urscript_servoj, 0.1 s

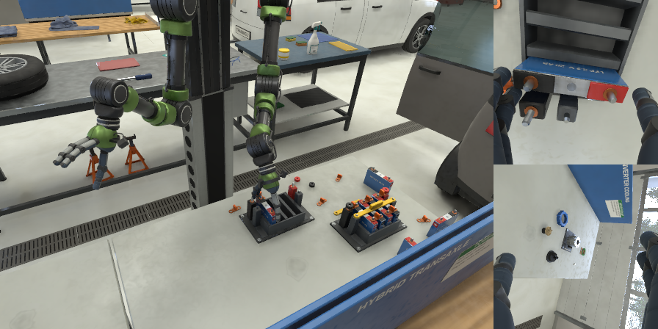R joints 61 5 126 0 -109 -1, 337 -672 388, 44 -76 -47, 24 -41 88, 126, tips 0 -75 146, 12 74 147, -12 74 147. L joints -45 20 65 -29 -55 -130, 510 -146 106, 0 -1 -100, 99 -10 0, 125, tips 0 71 146, 12 -74 146, -12 -67 149. Torso joints 841. Base. Camera 1108 -736 911, -62 51 -60, 62 79 3
servoj([1.0574, 0.0823, 2.1967, 0.0010, -1.8962, -0.0112]) # right
rq_move(0) # right
set_thumb([0.000, -0.075, 0.146]) # right
set_index([0.012, 0.074, 0.147]) # right
set_middle([-0.012, 0.074, 0.147]) # right
servoj([-0.7813, 0.3553, 1.1342, -0.5057, -0.9653, -2.2755]) # left
rq_move(3) # left
set_thumb([0.000, 0.071, 0.146]) # left
set_index([0.012, -0.074, 0.146]) # left
set_middle([-0.012, -0.067, 0.149]) # left
set_torso([0.841])
set_base([0.000, 0.000, 0.0000])

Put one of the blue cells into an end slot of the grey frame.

servoj([-0.7814, 0.3484, 1.1751, -0.4932, -0.9972, -2.2966]) # left
rq_move(0) # left
set_thumb([0.000, 0.075, 0.145]) # left
set_middle([-0.012, -0.074, 0.146]) # left
